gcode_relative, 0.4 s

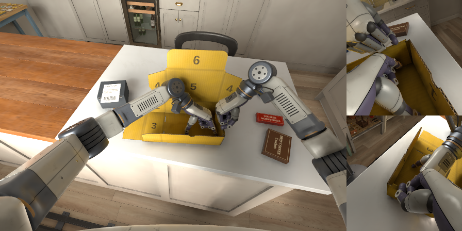R 475 -202 73, -28 -15 -95, 2 99 -16, 0, tips 34 65 102, 21 42 63, 6 40 64, -10 38 59, -22 38 55. L 480 -115 20, -34 -9 -94, 5 99 -11, 74, tips 16 14 121, 15 -105 124, 6 -43 74, -10 -41 66, -21 -39 60. Base. Head 0 52. Camera 123 2 593, 62 0 -79, 0 -100 0

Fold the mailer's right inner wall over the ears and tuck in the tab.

T1 G91 G1 X0.6 Y-3.4 Z-19.1
T2 G91 G1 X0.0 Y0.0 Z0.0 A0.0 B0.0 C0.0 S58.5
T2 M100 (index) 0.0 -1.1 -0.4
